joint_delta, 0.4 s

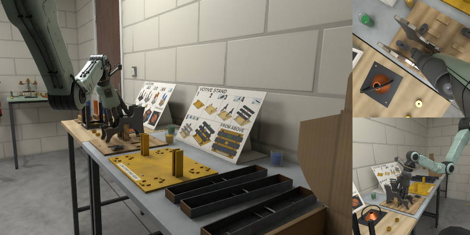R joints -66 27 88 -3 -92 147, 366 624 143, 6 83 -55, 27 -55 -79, 35, tips 69 124 89, 34 173 115, 6 183 122, -23 173 117. Torso joints 750. Base. Camera 182 -689 329, 37 91 -18, 93 -38 1

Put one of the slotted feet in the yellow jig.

R523509428506564483499t500500500i500501499m500500500r500500500
